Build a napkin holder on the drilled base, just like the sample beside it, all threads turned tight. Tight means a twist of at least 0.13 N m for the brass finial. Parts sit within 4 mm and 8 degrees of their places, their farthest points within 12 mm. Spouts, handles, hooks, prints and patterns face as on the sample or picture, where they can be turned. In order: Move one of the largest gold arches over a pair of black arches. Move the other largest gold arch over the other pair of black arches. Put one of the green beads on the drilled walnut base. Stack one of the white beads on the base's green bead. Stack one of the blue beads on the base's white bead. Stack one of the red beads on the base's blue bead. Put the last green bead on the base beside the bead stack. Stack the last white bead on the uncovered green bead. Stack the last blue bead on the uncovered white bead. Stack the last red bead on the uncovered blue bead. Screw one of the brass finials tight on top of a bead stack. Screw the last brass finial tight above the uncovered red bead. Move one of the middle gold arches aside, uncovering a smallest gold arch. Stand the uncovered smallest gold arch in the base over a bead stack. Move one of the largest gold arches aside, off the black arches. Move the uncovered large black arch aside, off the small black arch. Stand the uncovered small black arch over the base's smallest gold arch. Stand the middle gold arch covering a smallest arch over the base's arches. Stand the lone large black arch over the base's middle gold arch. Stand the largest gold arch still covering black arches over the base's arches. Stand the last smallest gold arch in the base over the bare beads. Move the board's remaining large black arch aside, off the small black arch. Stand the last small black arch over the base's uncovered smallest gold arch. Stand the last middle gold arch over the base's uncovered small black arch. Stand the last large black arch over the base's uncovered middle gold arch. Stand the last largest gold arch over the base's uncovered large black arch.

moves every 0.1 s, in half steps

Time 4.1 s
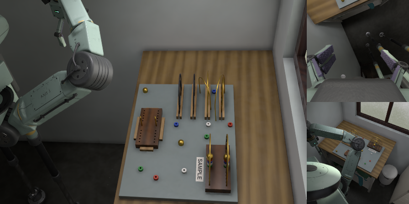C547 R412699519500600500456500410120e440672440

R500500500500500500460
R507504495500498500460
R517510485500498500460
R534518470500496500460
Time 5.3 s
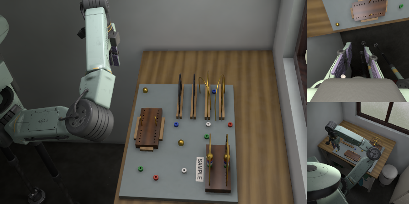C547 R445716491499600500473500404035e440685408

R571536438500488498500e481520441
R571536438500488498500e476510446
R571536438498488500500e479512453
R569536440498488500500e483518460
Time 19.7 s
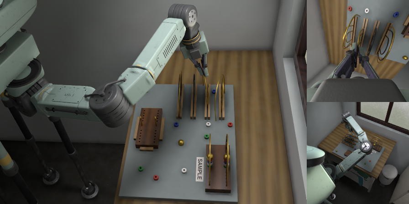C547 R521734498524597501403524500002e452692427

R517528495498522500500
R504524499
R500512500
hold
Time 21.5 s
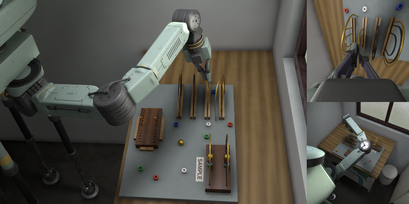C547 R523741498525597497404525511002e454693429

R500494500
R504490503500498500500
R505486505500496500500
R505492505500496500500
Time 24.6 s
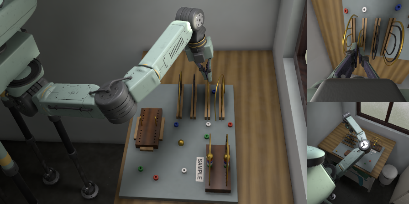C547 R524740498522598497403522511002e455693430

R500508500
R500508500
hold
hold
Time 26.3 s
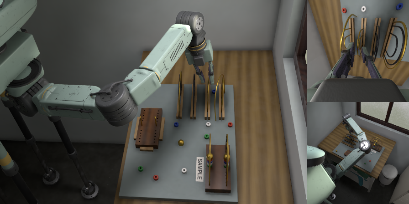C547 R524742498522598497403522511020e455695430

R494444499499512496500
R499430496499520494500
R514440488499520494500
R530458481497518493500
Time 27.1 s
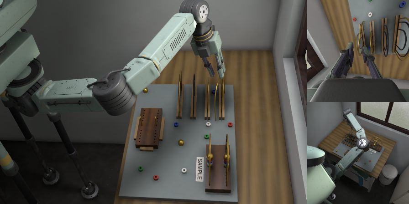C547 R532732493528596491409529531024e454688433

R504512499
hold
hold
R500512498500502500500
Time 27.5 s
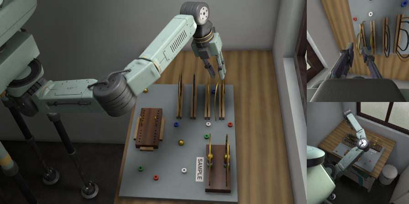C547 R532733493528595491410530531024e454689433

R503524496500504500500
R505528497
R504524499500500500476
R504514501
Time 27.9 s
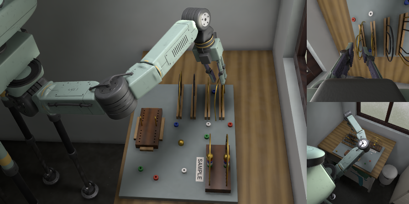C547 R533739493528595490410530532023e455691433

hold
R500500500
hold
hold
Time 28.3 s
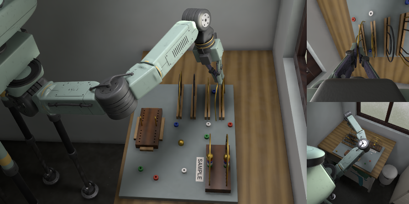C547 R533739493528595490410530532003e455691433

hold
hold
hold
hold
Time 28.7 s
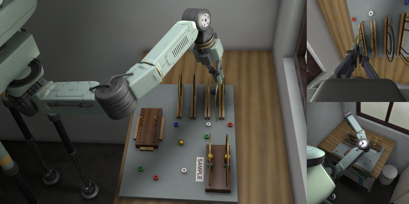C547 R533739493528595490410530532002e455691433

R500496500
R502484502
R500468508
R490458512500492502500e502488511
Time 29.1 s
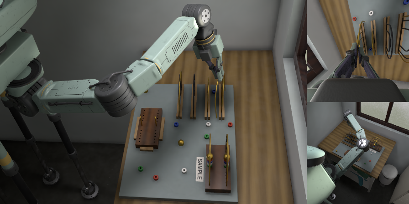C547 R533734494528596490410530531002e455690434

R475458516497484504500
R446468518497472506500
R423482520498464508500
R418500515503474507500
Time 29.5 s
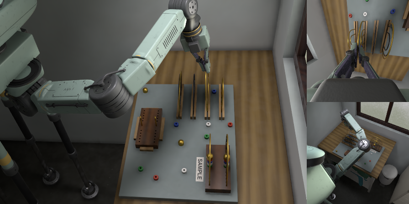C547 R522728497526596494405527514002e452687431

R425516510505488505500
R454524506
R483524503
hold
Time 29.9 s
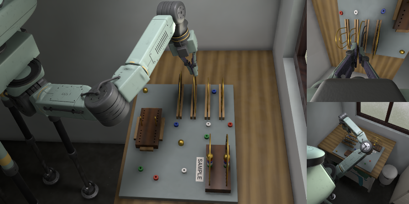C547 R512732499525597497404525509002e450689425

R500504500
R500500500
hold
hold
R495500503500502500500
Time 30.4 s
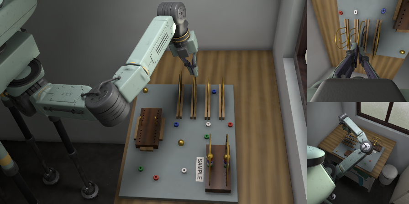C547 R512733499524597498403525509002e450689425

R493502507500504500500
R493504507500504500500
R495506505
R498506502
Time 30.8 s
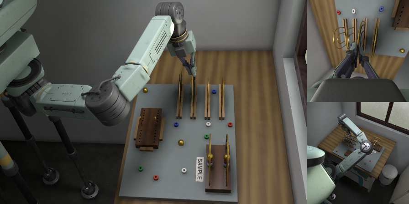C547 R511734500524597497404524511002e450689425

R500506500
R500508500
R500510500
hold
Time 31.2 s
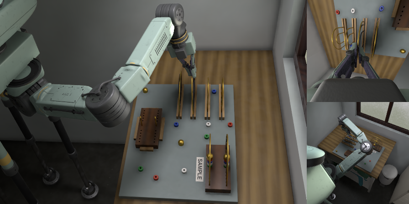C547 R510735500524597497404524512002e450689425

hold
hold
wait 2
R500506500
R500512500
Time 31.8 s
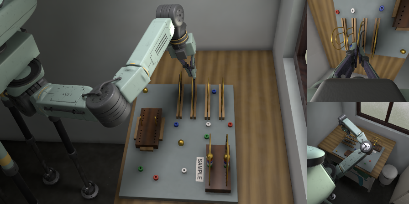C547 R511737500524597497404524511002e450690425

R500516500
R500514500500500500518
hold
R500502500
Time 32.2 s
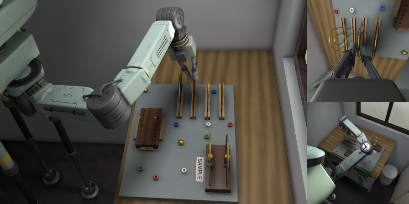C547 R511739500524597497404524511017e450691425

hold
hold
hold
R500498500
R496486497
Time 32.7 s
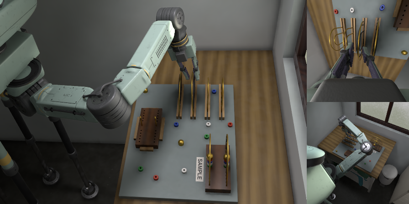C547 R511739500524597497404524511024e450691425

R494474489500498500510
R498478455497482506500
R508494418494464511500
R517512399493454515500
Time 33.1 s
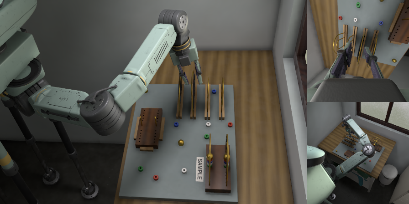C547 R511735488520598498402520493034e447691419

R524526397491448517500
R529542402493446515500
R529554412495446515500
R524566417495446515500
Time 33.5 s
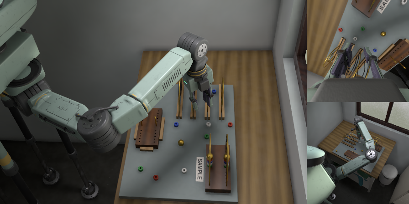C547 R517745467508600500411507454034e443699411

R518574426497448514500
R512576447498454510500
R506574467498462508500
R503552486499480504500
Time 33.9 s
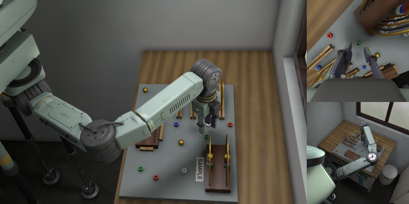C547 R519761457500600500429500429034e443708409

R501532496
R500512500
R500504502500500500500
hold
hold
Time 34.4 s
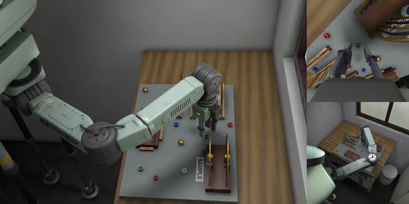C547 R519764457500600500430500428034e443711408

R500514500
R500528498
R502534498
R502530500
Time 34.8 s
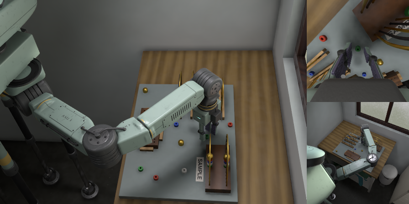C547 R520770457500600500430500429034e443713408

R500520500
hold
R500500500
R500500500500500500476
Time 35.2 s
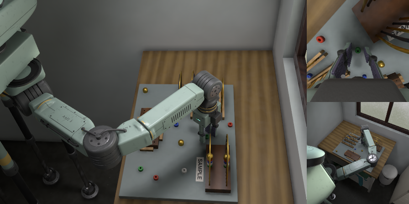C547 R520771457500600500430500429034e443714408

R500500500
hold
hold
hold
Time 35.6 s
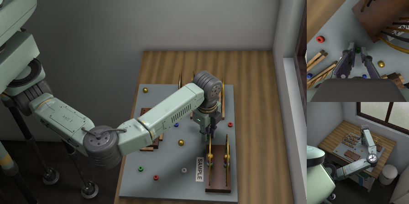C547 R519771457500600500430500429014e443714408

hold
R500500500500500500494
R500500500500500500494
R500498500
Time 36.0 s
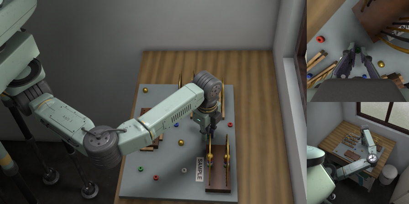C547 R519771457500600500430500429014e443714408

R498486502
R493470503
R475452512e489480492
R455440520e484478487
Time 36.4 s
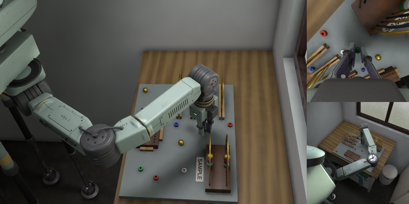C547 R516764458500600500430500429013e442711407

R438436525
R426438527
R414450526
R404464522
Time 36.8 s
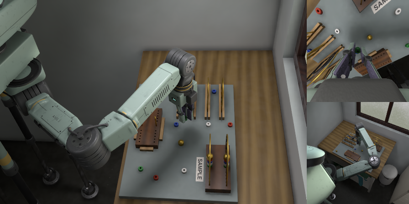C547 R502752463501600500430501428013e436705402

R403478520
R403486520
R415496518
R432502514
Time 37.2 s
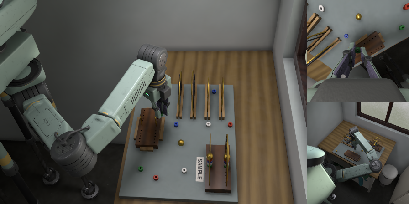C547 R480749468501600500430501428013e427703396

R462510507
R487514504502500502504
R500512502
hold
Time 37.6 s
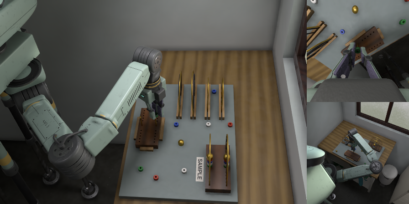C547 R477751469500600501430500429014e426704395

hold
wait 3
R498500500
R496502501
R495504503
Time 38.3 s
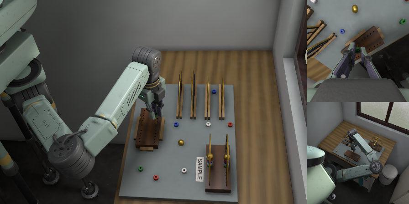C547 R476751469500600501430500428014e425704395

R497504506
R497506504
R498508502
R500510500
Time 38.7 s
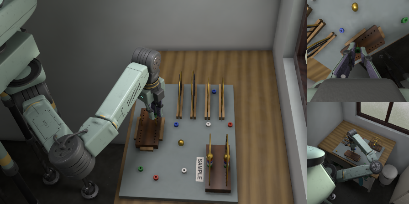C547 R476753469500600501430500429014e426705395

R500510500
R500510500
R500510500
R500510500
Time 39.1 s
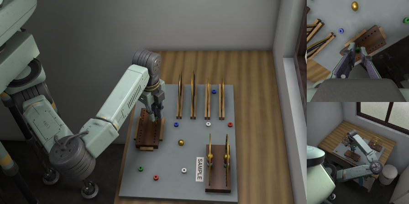C547 R476755469500600500430500428014e426706395

R500500500
hold
hold
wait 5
R502502498
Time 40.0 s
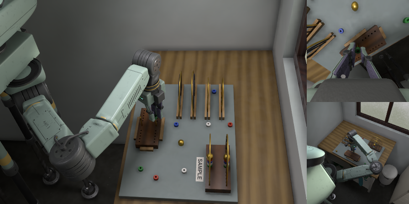C547 R476755469500600501430500428014e426706395

hold
R500502500
R498500502
R498500502
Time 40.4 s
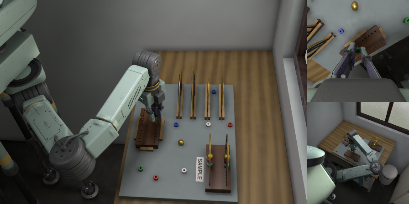C547 R476755469500600501430500428014e426706395

hold
R498500500
hold
R500500498
hold
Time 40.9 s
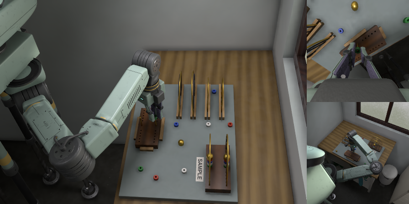C547 R475755469500600501430500428014e426706395

hold
R502500500
hold
R500504500
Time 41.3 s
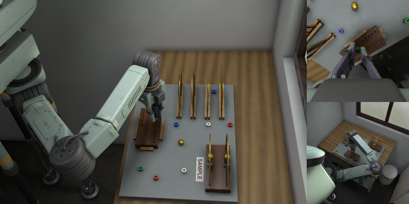C547 R476755469500600501430500428014e426706395

R500508500
R500510500
R500510500
R498510500
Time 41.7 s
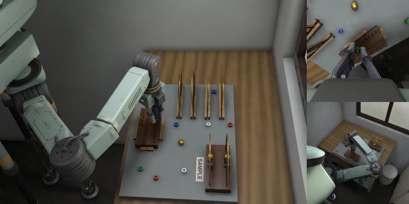C547 R476757469500600501430500428014e426707394

R498510500
R500510500
R500510500
R500512500
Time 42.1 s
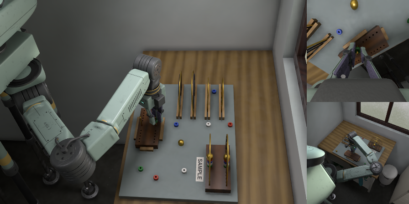C547 R475760469500600501430500428014e426708394

R500512500
R500510500
R500510500
R500510500
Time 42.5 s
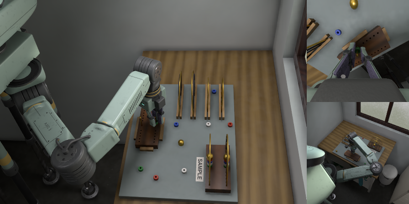C547 R476762469500600500430500429014e426709394

R500510500
R500510500
R500510500
R500510500
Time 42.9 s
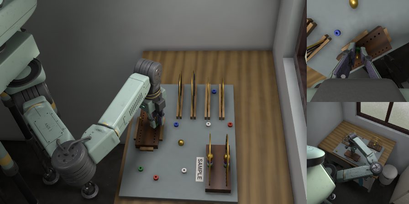C547 R476764469500600501430500428014e426710394

R500512500
R500510500
R500510500
R500508500
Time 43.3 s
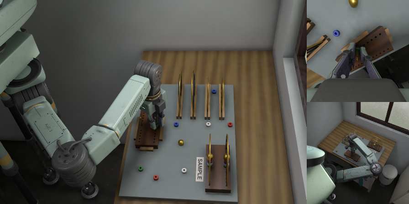C547 R476766469500600501430500429014e426711394

R500500500
hold
hold
hold
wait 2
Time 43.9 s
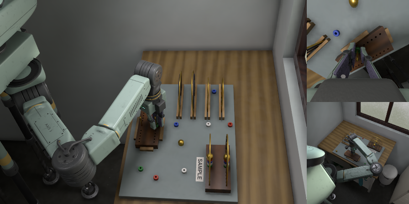C547 R476766469500600501430500428013e426711394

R500500500500500500514
hold
hold
hold
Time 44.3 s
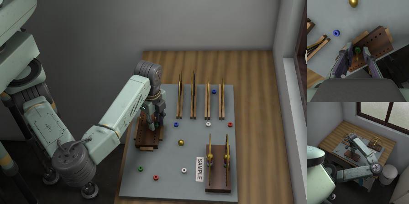C547 R476766469500600501430500428028e426711394

hold
R500490500
R500476500
R500458500
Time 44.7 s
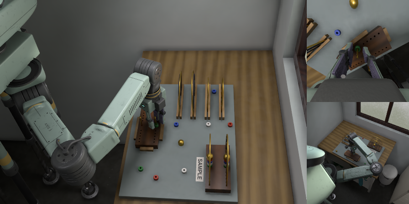C547 R475762469500600501430500428028e426710394

R500444500500500500506
R510444490
R523456474
R540468453
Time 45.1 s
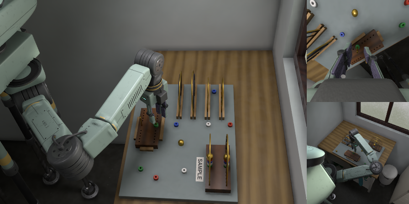C547 R478752467500600501430500428034e425705394

R553470435
R559480424e480466496
R559496416498500500500e482470497
R552514408
